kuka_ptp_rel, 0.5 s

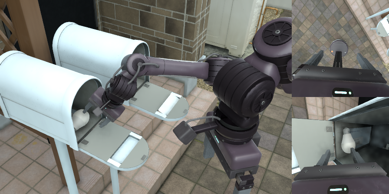R joints 52 50 -31 69 -66 -52 19, 664 -495 1125, 48 -35 -81, 64 -48 59, 66. L joints 147 5 -116 86 -77 57 165, 446 -4 1370, 0 0 -100, 0 -100 0, 110. Torso joints 892. Camera 656 298 1835, -17 -76 -63, -98 22 0

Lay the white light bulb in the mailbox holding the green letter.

R: PTP_REL {A1 6.79, A2 -4.03, A3 -4.07, A4 -14.51, A5 9.16, A6 2.47, A7 -11.99}
L: PTP_REL {A1 -0.01, A2 -0.02, A3 -0.04, A4 -0.05, A5 0.00, A6 0.01, A7 -0.05}
